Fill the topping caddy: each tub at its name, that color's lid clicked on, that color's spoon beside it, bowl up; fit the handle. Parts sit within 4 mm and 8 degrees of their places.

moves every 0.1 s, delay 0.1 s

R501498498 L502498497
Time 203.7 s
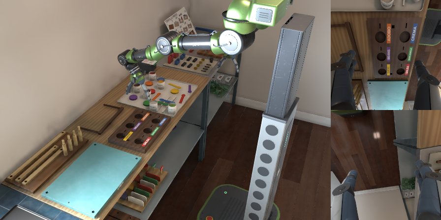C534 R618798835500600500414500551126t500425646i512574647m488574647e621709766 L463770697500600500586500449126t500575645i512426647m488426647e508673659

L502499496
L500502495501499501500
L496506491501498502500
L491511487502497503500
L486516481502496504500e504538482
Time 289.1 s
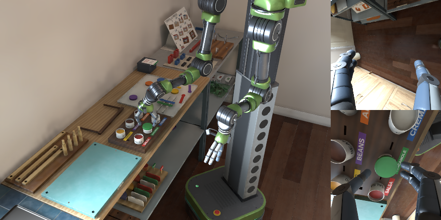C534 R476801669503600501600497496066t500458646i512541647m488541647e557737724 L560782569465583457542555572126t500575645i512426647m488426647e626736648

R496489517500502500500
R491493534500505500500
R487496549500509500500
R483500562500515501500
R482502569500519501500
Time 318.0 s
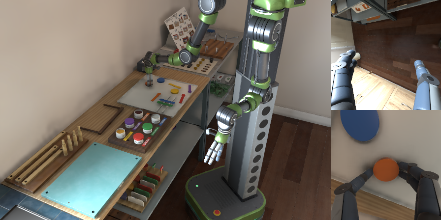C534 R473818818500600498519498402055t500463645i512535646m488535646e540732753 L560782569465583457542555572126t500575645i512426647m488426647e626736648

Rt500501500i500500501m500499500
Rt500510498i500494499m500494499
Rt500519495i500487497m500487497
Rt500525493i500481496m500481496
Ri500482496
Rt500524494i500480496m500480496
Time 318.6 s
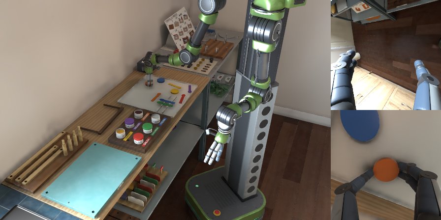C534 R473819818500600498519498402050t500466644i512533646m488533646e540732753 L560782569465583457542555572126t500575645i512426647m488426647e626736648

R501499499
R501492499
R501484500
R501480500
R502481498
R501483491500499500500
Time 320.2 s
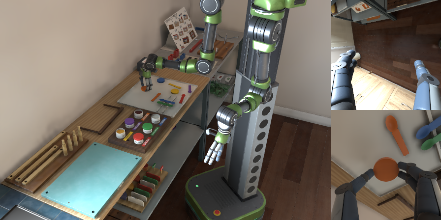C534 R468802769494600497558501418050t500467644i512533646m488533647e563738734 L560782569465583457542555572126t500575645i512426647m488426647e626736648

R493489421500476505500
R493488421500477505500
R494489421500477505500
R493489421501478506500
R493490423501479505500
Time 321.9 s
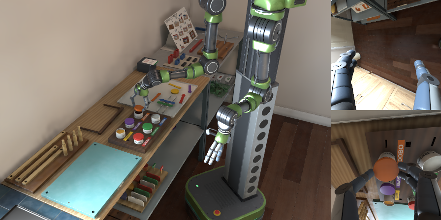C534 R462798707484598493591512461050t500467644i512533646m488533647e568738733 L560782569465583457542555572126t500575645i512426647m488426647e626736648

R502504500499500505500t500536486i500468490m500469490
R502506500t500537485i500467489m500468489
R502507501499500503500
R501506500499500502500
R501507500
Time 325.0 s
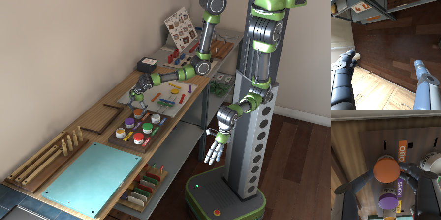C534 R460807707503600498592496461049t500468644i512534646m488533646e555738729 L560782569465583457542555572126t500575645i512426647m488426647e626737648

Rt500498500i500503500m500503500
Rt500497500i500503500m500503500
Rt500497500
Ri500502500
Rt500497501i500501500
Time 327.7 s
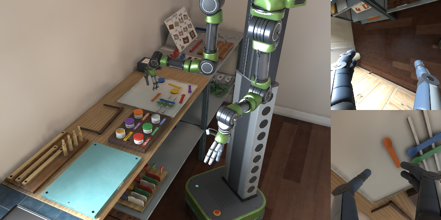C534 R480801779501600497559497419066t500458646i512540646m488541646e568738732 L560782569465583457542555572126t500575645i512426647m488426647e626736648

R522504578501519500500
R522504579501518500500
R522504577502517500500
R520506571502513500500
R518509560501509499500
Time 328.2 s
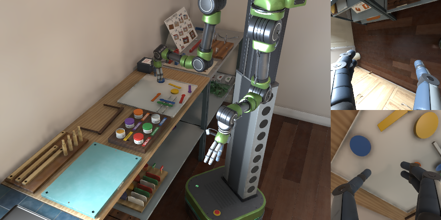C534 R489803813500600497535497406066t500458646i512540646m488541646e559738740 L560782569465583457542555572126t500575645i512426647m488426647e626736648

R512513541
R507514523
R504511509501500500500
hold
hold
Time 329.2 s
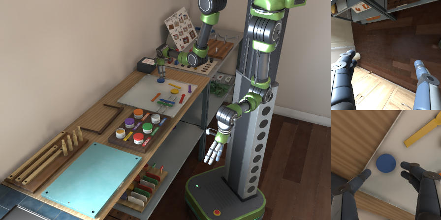C534 R494809830501600498528498404066t500458646i512540646m488541646e553736749 L560782569465583457542555572126t500575645i512426647m488426647e626736648

hold
R501508499
R502516499
R502522499
R501521500t500504500i500496501m500496501
R501517500t500505500i500495501m500495501
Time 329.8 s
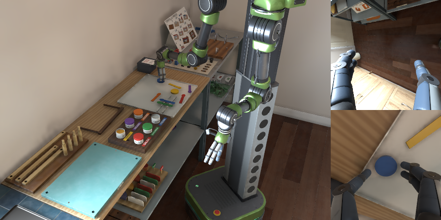C534 R494814830501600498528498404066t500458646i512540646m488541646e552735750 L560782569465583457542555572126t500575645i512426647m488426647e626736648

R501513499t500505500i500495500m500495500
R501508499t500505500i500495500m500495500
Rt500505500i500495500m500495500
Rt500505500i500495500m500495500
Rt500501500i500500499m500495500
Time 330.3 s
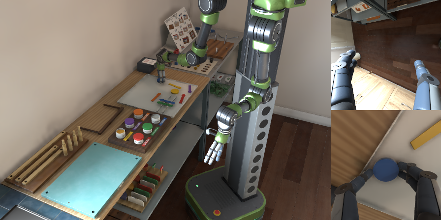C534 R494818831500600499528498404053t500463646i512534646m488533647e551735752 L560782569465583457542555572126t500575645i512426647m488426647e626736648

Rt500509498i500494499m500494499
Rt500518495i500487497m500488497
Rt500526492i500481495m500482495
Rt500524493
Rt500524493i500480495m500480495
R501499499
R501492499
R501484500
R501480500
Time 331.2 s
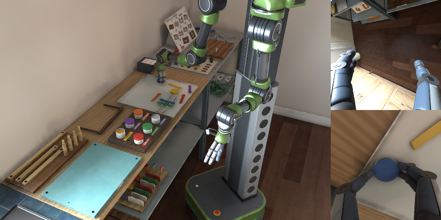C534 R494818830501600498528498404049t500466644i512533646m488533646e551735751 L560782569465583457542555572126t500575645i512426647m488426647e626736648

R501481498
R500483493
R496483485500499500500
R492481469500497501500
R487480454500494501500
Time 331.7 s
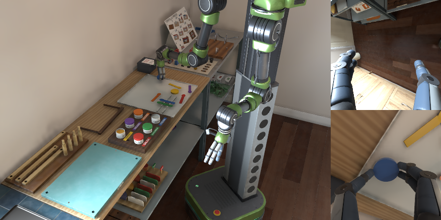C534 R493810828501600498528498404049t500466644i512533646m488533646e553736748 L560782569465583457542555572126t500575645i512426647m488426647e626736648

R483479441499490502500
R481478434499486502500
R480479431498483503500
R480479430498481503500
R480480430498481503500
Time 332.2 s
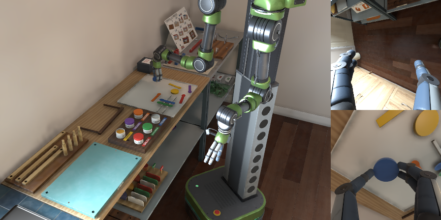C534 R486801804499600498543499410049t500466644i512533646m488533646e562738736 L560782569465583457542555572126t500575645i512426647m488426647e626736648

R481480429498481504500
R485480428499481504500
R490480427499481504500
R497481426499481504500
R503481426499481504500
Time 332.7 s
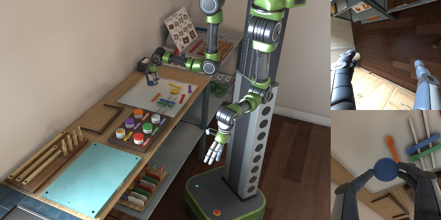C534 R478793772495600496567500426049t500466644i512533646m488533646e573738730 L560782569465583457542555572126t500575645i512426647m488426647e626736648

R508482426499481504500
R511483426499481504500
R513483426499481504500
R514484427499481504500
R514484427499481504500
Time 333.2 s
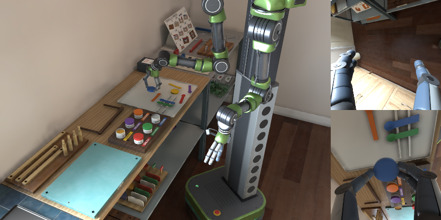C534 R482784736490599494586505450049t500466644i512533646m488533646e589735734 L560782569465583457542555572126t500575645i512426647m488426647e626736648

R513484427500482504500
R512487428500482504500
R512493431500484503500
R510506441500487502500
R508520454500491502500
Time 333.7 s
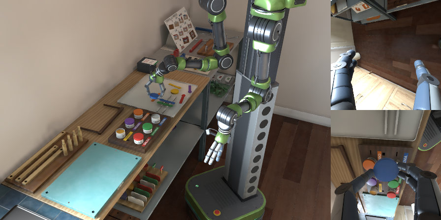C534 R487779708487599492595511472049t500466644i512533646m488533646e589735743 L560782569465583457542555572126t500575645i512426647m488426647e626736648

R505537470499495501500
R504547483499497501500
R502545493
R502535498
R501519500
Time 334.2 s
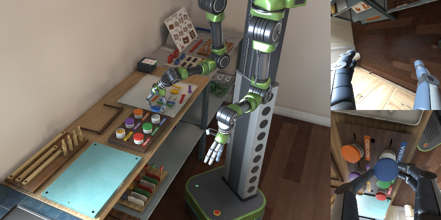C534 R489795695486599491597512481049t500466644i512533646m488533646e585736745 L560782569465583457542555572126t500575645i512426647m488426647e626736648

R501508500
hold
hold
hold
R501502501499500502500t500533488i500472492m500472491
R502504502497500504500t500537486i500469490m500469490
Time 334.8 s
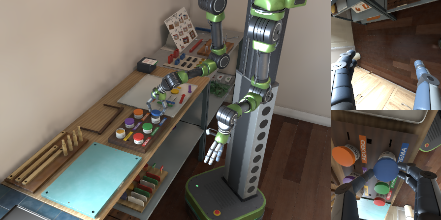C534 R489798695485598491597513481049t500466644i512533646m488533646e585736745 L560782569465583457542555572126t500575645i512426647m488426647e626736648

R503506502t500537485i500468490m500468489
R503507502498500503500
R502507500
R501507500
R500506500
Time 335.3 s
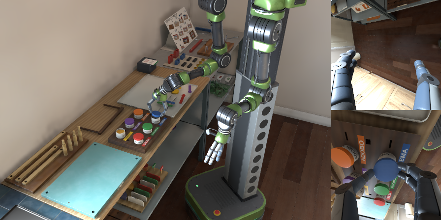C534 R490801695481597488597516480048t500467644i512532646m488533646e587735747 L560782569465583457542555572126t500575645i512426647m488426647e626736648

R499506500
R498504500
R498502499
R497500499501500499500
R497500498502500496500
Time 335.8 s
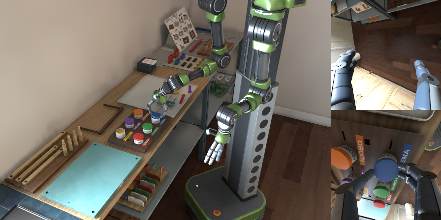C534 R489803695481597488597516480048t500467644i512532646m488533646e586735746 L560782569465583457542555572126t500575645i512426647m488426647e626736648

R496501498504500492500
R496503498506500488500
R496503498507500485500
R497503498507500485500
R499502499505500489500
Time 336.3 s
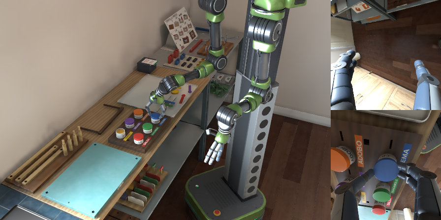C534 R487805694496600495598503481048t500467644i512532646m488533646e577737739 L560782569465583457542555572126t500575645i512426647m488426647e626736648

R501502501
R502504502
R502506501
R502509501
R502511501
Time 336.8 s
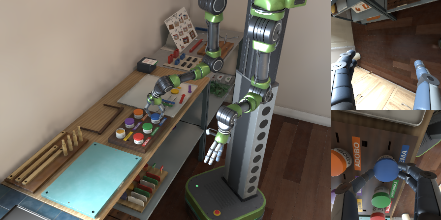C534 R487805694503600499598497481048t500467644i512533646m488533646e575738738 L560782569465583457542555572126t500575645i512426647m488426647e626736648

R502513501
R502514501
Rt500537485m500469490
hold
hold
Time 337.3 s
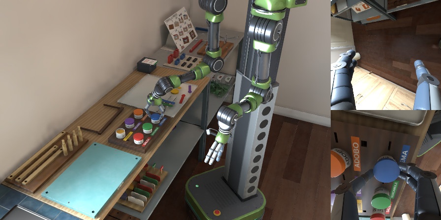C534 R487806694503600499598497481048t500468644i512533646m488533646e574738738 L561782569465583457542556572126t500575645i512426647m488426647e626736648

R501504501t500520495i500483497m500483497
R501497500t500499500i500499500m500499500
R501496500t500499500i500501500m500501500
Rt500498500i500502500m500502500
Rt500498500i500503500m500503500
Rt500497500i500503500m500503500
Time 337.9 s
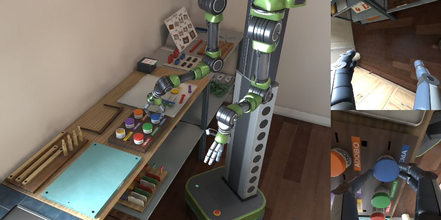C534 R487806694503600499598496481053t500465644i512535646m488535646e575738738 L560782569465583457542555572126t500575645i512426647m488426647e626737648

R501499501t500497500i500503500m500503500
hold
Rt500498501i500502500
R500498500t500497501i500503500m500503500
R500492500t500497501
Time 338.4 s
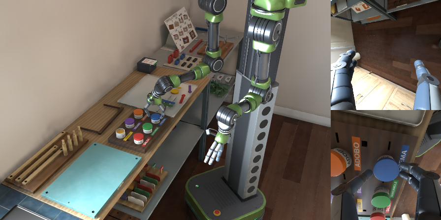C534 R487805694503600499598497481062t500460644i512539646m488539646e575738738 L560782569465583457542555572126t500575645i512426647m488426647e626736648

R501484500m500502501
R501482501
R501484502
R501487509500501500500
R501489518500503500500
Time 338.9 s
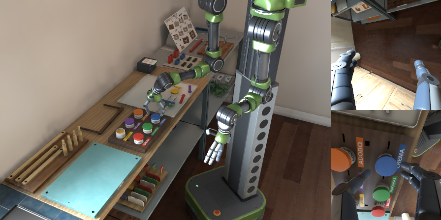C534 R487799695503600499598497481065t500459645i512541646m488541647e576738738 L560782569465583457542555572126t500575645i512426647m488426647e626736648

R501493536500508500500
R501496552500515500500
R501500565500523500500
R502502573501530500500
R502504576501534500500
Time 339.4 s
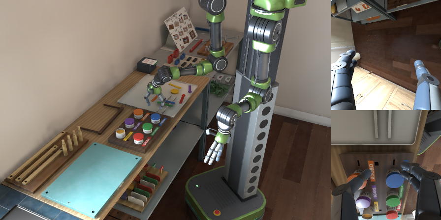C534 R487798717503600497590496457065t500459645i512541646m488541647e583737738 L560782569465583457542555572126t500575645i512426647m488426647e626736648

R503505577501535500500
R507505577501535500500
R513506576502535500500
R522506573502536500500
R530505571502536500500
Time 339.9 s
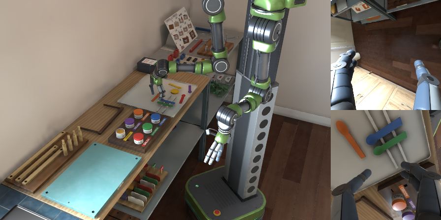C534 R490800747502600496560496420065t500459645i512541646m488541647e585736733 L560782569465583457542555572126t500575645i512426647m488426647e626736648

R538505567502535500500
R544505564502535500500
R547506561502534500500
R547507559502533500500
R543509554502525499500
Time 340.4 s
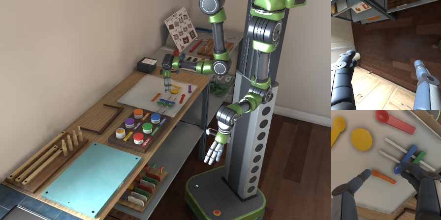C534 R507802775500600497512497401065t500459645i512541646m488541647e587736724 L560782569465583457542555572126t500575645i512426647m488426647e626736648

R536511546501517499500
R524514531501509499500
R514516518
R506512507
hold
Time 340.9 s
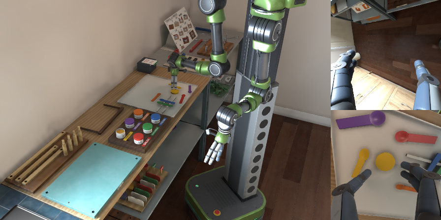C534 R519808791500600498491498400065t500459645i512541646m488541647e582736719 L560782569465583457542555572126t500575645i512426647m488426647e626736648

R501501501
hold
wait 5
R500501500
hold
hold
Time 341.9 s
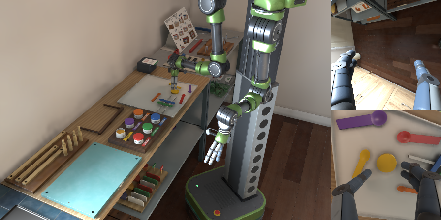C534 R519809791500600498492498400065t500459645i512541646m488541647e582736720 L560782569465583457542555572126t500575645i512426647m488426647e626736648

hold
R501508500
R501517499
R502522499
R501521499t500505500i500496500m500496499
R501517500i500495500m500495499
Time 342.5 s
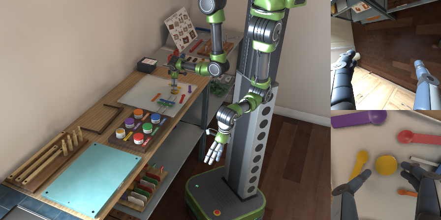C534 R519814790500600498492498400065t500459645i512541646m488541647e581736720 L560782569465583457542555572126t500575645i512426647m488426647e626736648

R500514500t500505500i500495500m500495500
Rt500505500i500495500m500495500
R501504500t500505500i500495500m500495500
Ri500495500m500495500
Ri500498500m500498500
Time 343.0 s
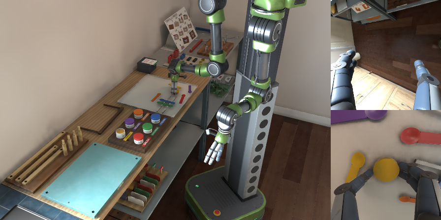C534 R519819791500600498491498400054t500464645i512535647m488535646e580737721 L560782569465583457542555572126t500575645i512426647m488426647e626736648

Rt500513498i500491499m500491499
Rt500522495i500484497m500485497
Rt500525493i500482496m500482496
Rt500525493i500480496m500481496
Ri500480495
R501500500m500480495
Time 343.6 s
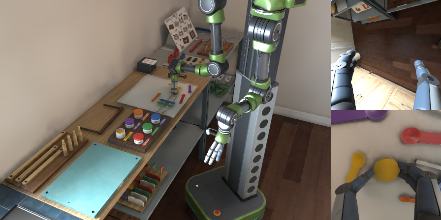C534 R519819791500600498492498400050t500467645i512534647m488533646e580737721 L560782569465583457542555572126t500575645i512426647m488426647e626736648

R501492500
R501484500
R500480500
R500482498
R496484492500499500500
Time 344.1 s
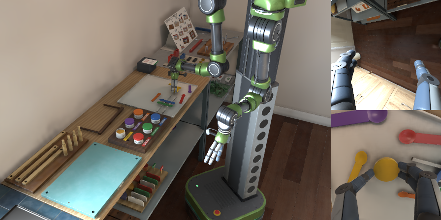C534 R519814791500600498492498400049t500467645i512534647m488533646e581736720 L560782569465583457542555572126t500575645i512426647m488426647e626736648

R490486482500498500500
R480487467500494501500
R472488453499488501500
R465489442498481502500
R461490435498475503500
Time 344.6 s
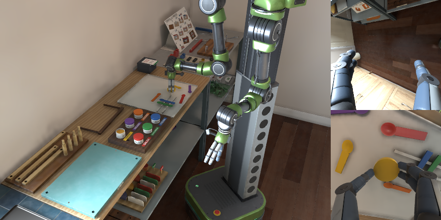C534 R510807775499600498504498400049t500467645i512534647m488533646e587735723 L560782569465583457542555572126t500575645i512426647m488426647e626736648

R460492432498471503500
R459492432498469504500
R459492432498468504500
R458491432499468504500
R459491431499468504500
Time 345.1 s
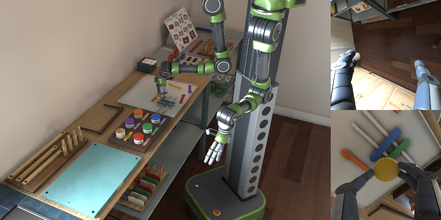C534 R494804749497600496543498410049t500467645i512534647m488533646e589736731 L560782569465583457542555572126t500575645i512426647m488426647e626736648

R458491431499469504500
R459492431499469504500
R458491431499469505500
R458491432500468505500
R458491432500468505500
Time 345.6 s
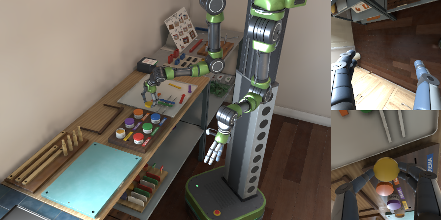C534 R475801719493600494580502439049t500467645i512534647m488533646e577738735 L560782569465583457542555572126t500575645i512426647m488426647e626736648

R459491432501468505500
R459491432501469505500
R459491431501469505500
R458491431501469506500
R458491432501471506500
